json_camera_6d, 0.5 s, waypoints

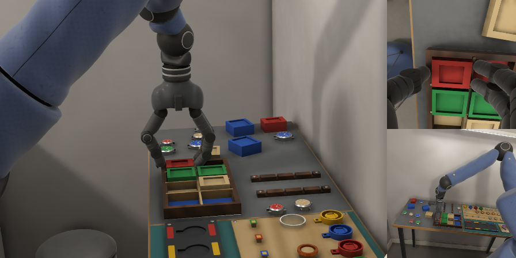R -30 62 1413, 3 95 32, 100 -5 6, 62, tips 0 -43 176, 15 42 178, -15 42 178. Base. Camera 550, -5 -95 -32
{"arm": {"position": [-0.030, 0.062, 1.413], "rotation": [-0.070, -0.321, 0.944, 0.997, -0.048, 0.057], "gripper": 0.062, "thumb": [0.000, -0.043, 0.176], "index": [0.015, 0.042, 0.178], "middle": [-0.015, 0.042, 0.178]}, "base": [0.000, 0.000, 0.000]}

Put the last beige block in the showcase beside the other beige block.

{"arm": {"position": [-0.017, 0.032, 1.422], "rotation": [-0.053, -0.321, 0.946, 0.998, -0.048, 0.039], "gripper": 0.059, "thumb": [0.000, -0.041, 0.176], "index": [0.015, 0.040, 0.178], "middle": [-0.015, 0.040, 0.178]}, "base": [0.000, 0.000, 0.000]}
